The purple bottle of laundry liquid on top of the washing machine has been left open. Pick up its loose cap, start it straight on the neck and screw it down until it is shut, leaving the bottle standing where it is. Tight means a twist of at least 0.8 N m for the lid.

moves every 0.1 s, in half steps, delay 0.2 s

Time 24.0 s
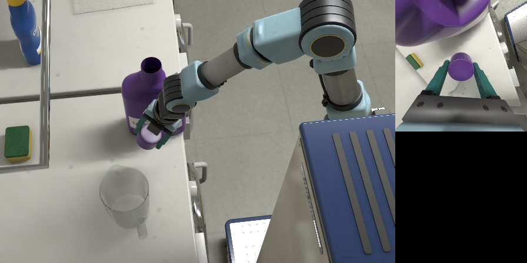C560 R475817431467594508582533453057e565697423

R503436504516466498500
R505434505518466496500
R505434505517466494500
R505434509517466494500
R506436511518466496500
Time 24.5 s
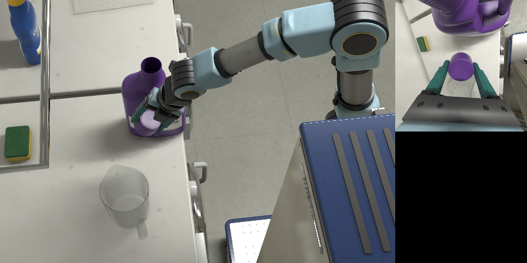C560 R475799432459591510590542489057e577694421

R506436515518466496500
R509438519517466494500
R509442525517466494500
R512444531516466496500
R513452537516468496500
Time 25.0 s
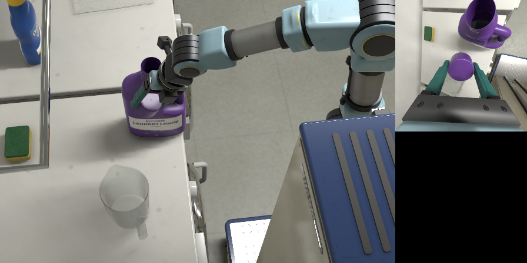C560 R476782435461591512590536525057e586693420

R515464540515472494500
R513478539513476494500
R511486535510480497500
R508496527508486497500
R506498517506490499500
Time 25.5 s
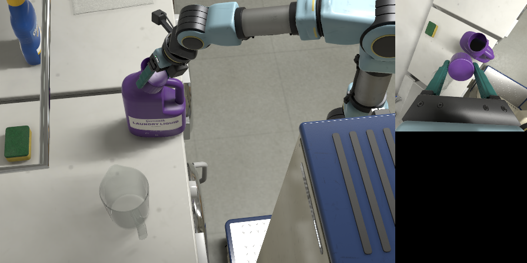C560 R480771444462591513581526553057e590692419

R503500510
hold
hold
hold
R502502512
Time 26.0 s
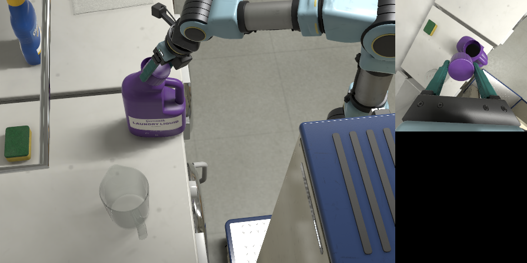C560 R481770448461591514576523560057e591692419

R503504524
R505508536
R503512540500500502500
R503514538
R504512532502500502500
R503510522
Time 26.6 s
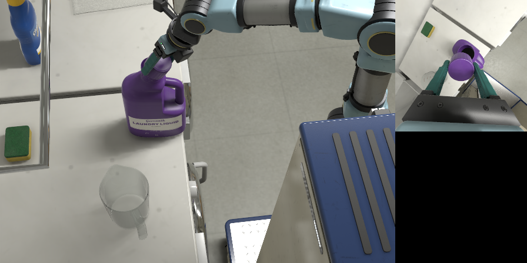C560 R482772455461591514576523560057e590692420

R502506514
R501504508
hold
hold
hold
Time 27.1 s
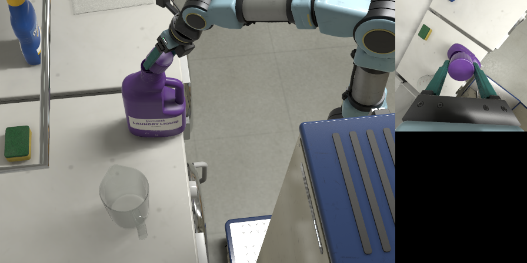C560 R482775460460591515576523561057e589692421

R498500500
R496504501
R492506501
R490504503
R490500503
R491500505500500500500
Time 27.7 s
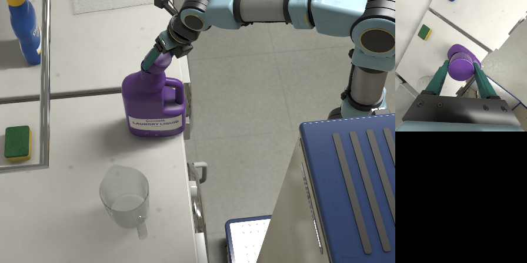C560 R481776461461591515576523560057e588693422

R489502506500500498500
R491504505497500490500
R493508505494500483500
R495510505493502477500
R500500500500500500500
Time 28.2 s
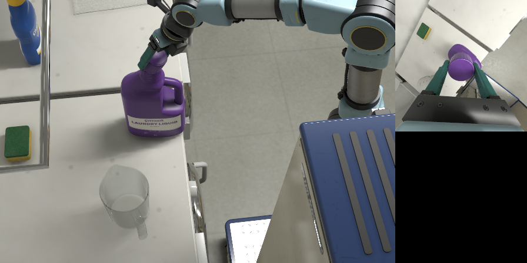C560 R479776461465593512577521561057e584693423

R504494499503500508500
hold
hold
hold
hold
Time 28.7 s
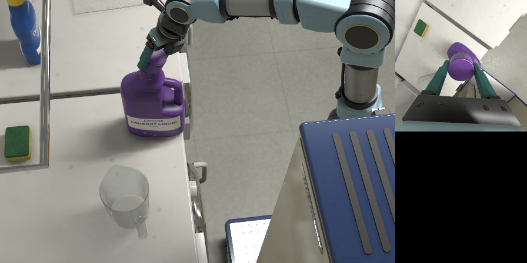C560 R479776461468594511577519560057e581693424

hold
R500502502502502498500
R496502499
R494502497500500498500
R494504499499500496500
R496506501499502490500
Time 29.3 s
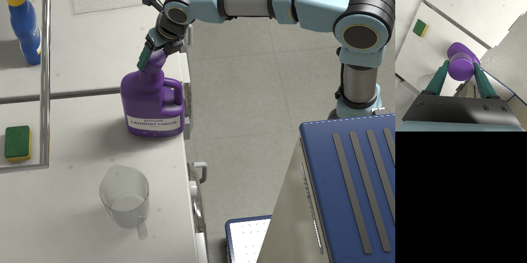C560 R478776461469594511578518560057e580693424

R496510501496500482500
R496514503493500477500
R498514502493500475500
R500512500493500477500
R500512500493500481500
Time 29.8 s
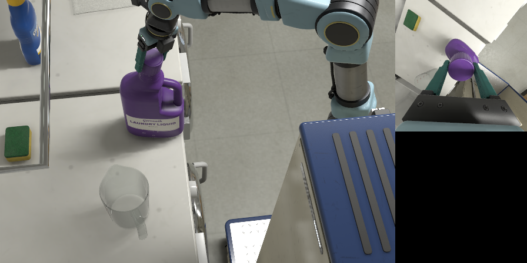C560 R477778461483598506580510559057e573695427

R502512500496500484500
R502512502496500488500
R504512499497500490500
R504512501497500492500
R502512502499500494500
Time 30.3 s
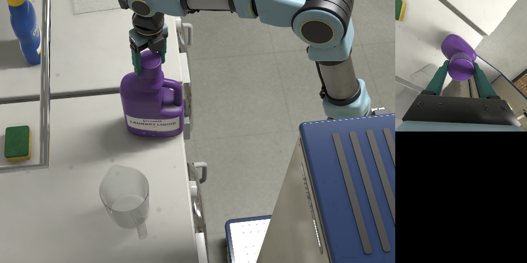C560 R477781461497600502581502559057e563698431

R502512502499500496500
R502512500
R502512500
R502512502
R502510502
